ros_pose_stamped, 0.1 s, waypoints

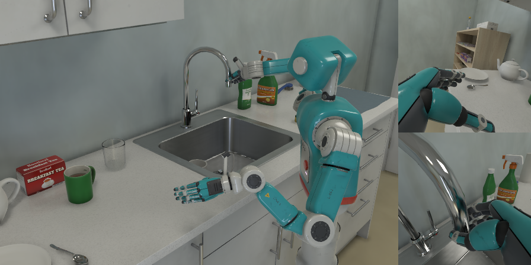R 271 -504 407, 79 -29 -55, -34 -94 0, 20, tips 10 21 83, 14 51 83, 2 52 83, -9 47 81, -19 58 72. L 429 207 331, 79 -48 -39, -58 -78 -21, 63, tips 10 8 81, 14 -69 82, 3 -70 83, -8 -70 80, -19 -69 68. Camera 408 1091 857, -1 -92 -39, -100 1 0
right_pose: {position: {x: 0.2715, y: -0.5038, z: 0.4070}, orientation: {x: 0.866, y: -0.151, z: 0.468, w: 0.084}}
right_gripper: {position: 0.0205}
right_thumb: {thumb_x: 0.0102, thumb_y: 0.0213, thumb_z: 0.0826}
right_index: {index_x: 0.0139, index_y: 0.0513, index_z: 0.0828}
right_middle: {middle_x: 0.0023, middle_y: 0.0520, middle_z: 0.0825}
right_ring: {ring_x: -0.0089, ring_y: 0.0475, ring_z: 0.0807}
right_little: {little_x: -0.0185, little_y: 0.0583, little_z: 0.0723}
left_pose: {position: {x: 0.4290, y: 0.2071, z: 0.3310}, orientation: {x: 0.769, y: -0.317, z: 0.547, w: 0.087}}
left_gripper: {position: 0.0634}
left_thumb: {thumb_x: 0.0099, thumb_y: 0.0076, thumb_z: 0.0813}
left_index: {index_x: 0.0139, index_y: -0.0695, index_z: 0.0821}
left_middle: {middle_x: 0.0026, middle_y: -0.0698, middle_z: 0.0827}
left_ring: {ring_x: -0.0083, ring_y: -0.0703, ring_z: 0.0802}
left_little: {little_x: -0.0186, little_y: -0.0687, little_z: 0.0676}

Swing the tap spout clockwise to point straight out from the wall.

right_pose: {position: {x: 0.2929, y: -0.4714, z: 0.4070}, orientation: {x: 0.865, y: -0.155, z: 0.470, w: 0.086}}
right_gripper: {position: 0.0029}
right_thumb: {thumb_x: 0.0112, thumb_y: 0.0353, thumb_z: 0.0766}
right_index: {index_x: 0.0139, index_y: 0.0432, index_z: 0.0818}
right_middle: {middle_x: 0.0023, middle_y: 0.0480, middle_z: 0.0816}
right_ring: {ring_x: -0.0079, ring_y: 0.0445, ring_z: 0.0797}
right_little: {little_x: -0.0186, little_y: 0.0594, little_z: 0.0716}
left_pose: {position: {x: 0.4292, y: 0.2068, z: 0.3309}, orientation: {x: 0.771, y: -0.318, z: 0.545, w: 0.091}}
left_thumb: {thumb_x: 0.0099, thumb_y: 0.0076, thumb_z: 0.0814}
left_ring: {ring_x: -0.0083, ring_y: -0.0702, ring_z: 0.0802}
